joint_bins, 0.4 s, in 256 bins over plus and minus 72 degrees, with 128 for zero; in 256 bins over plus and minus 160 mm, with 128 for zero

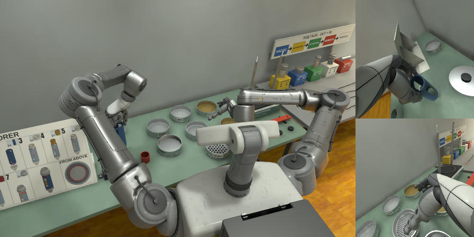R joints 77 73 -65 130 -140 75 -35, 617 -181 942, 55 53 -64, 70 -72 0, 104, tips 9 -10 133, 25 112 135, 7 113 135, -11 113 131. L joints 114 51 -119 77 -78 98 -42, 639 292 933, 0 0 -100, 24 -97 0, 44, tips 13 -19 134, 26 -80 135, 7 -79 136, -11 -43 66. Torso joints 564. Base. Camera -304 260 1711, 75 -20 -63, -26 -97 1

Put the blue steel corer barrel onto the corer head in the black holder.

128 128 128 128 128 128 128 255 128 128 128 128 128 128 128 128 128 128 128 128 124 129 125 111 160 146 177 73 128 127 128 128 128 128 128 128 128 128 127 125 128 128 128 128
